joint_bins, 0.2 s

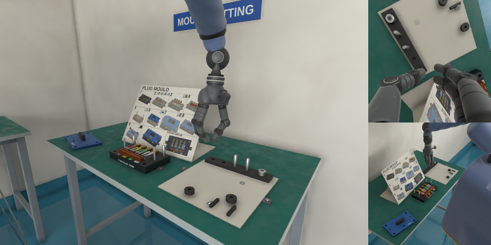R joints 105 34 -123 87 -71 17 -27, 830 -296 900, -11 -2 -99, -97 21 10, 18, tips 0 -21 176, 15 19 179, -15 19 178. Torso joints 709. Base. Camera 378 -854 1136, 51 82 -26, 85 -53 -1

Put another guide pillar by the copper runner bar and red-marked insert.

130 123 114 114 137 133 72 29 128 128 128 128 128 128 128 128 128 128 128 128 128
